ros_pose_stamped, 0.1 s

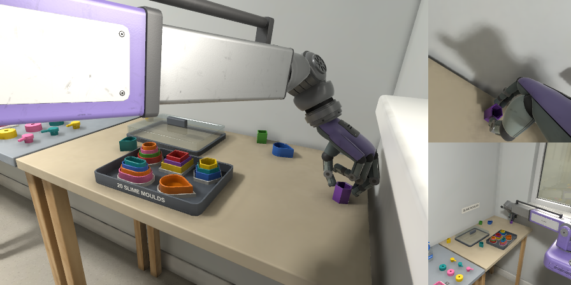R 696 -343 38, 0 0 -100, -12 -99 0, 29, tips 15 25 122, 23 68 123, 7 69 123, -9 31 79, -18 32 71. Base. Camera 182 -326 293, 82 44 -37, 49 -87 3
pose: {position: {x: 0.6961, y: -0.3432, z: 0.0375}, orientation: {x: 0.998, y: -0.062, z: 0.000, w: 0.002}}
gripper: {position: 0.0285}
thumb: {thumb_x: 0.0148, thumb_y: 0.0251, thumb_z: 0.1219}
index: {index_x: 0.0234, index_y: 0.0677, index_z: 0.1232}
middle: {middle_x: 0.0065, middle_y: 0.0695, middle_z: 0.1227}
ring: {ring_x: -0.0087, ring_y: 0.0313, ring_z: 0.0788}
little: {little_x: -0.0179, little_y: 0.0321, little_z: 0.0705}
base: {forward: 0.0000, left: 0.0000, turn_left: 0.000}

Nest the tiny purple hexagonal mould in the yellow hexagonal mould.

pose: {position: {x: 0.6962, y: -0.3435, z: 0.0379}, orientation: {x: 0.998, y: -0.057, z: -0.001, w: 0.002}}
gripper: {position: 0.0235}
thumb: {thumb_x: 0.0148, thumb_y: 0.0283, thumb_z: 0.1218}
index: {index_x: 0.0234, index_y: 0.0655, index_z: 0.1232}
middle: {middle_x: 0.0060, middle_y: 0.0675, middle_z: 0.1227}
ring: {ring_x: -0.0088, ring_y: 0.0308, ring_z: 0.0783}
little: {little_x: -0.0174, little_y: 0.0325, little_z: 0.0712}
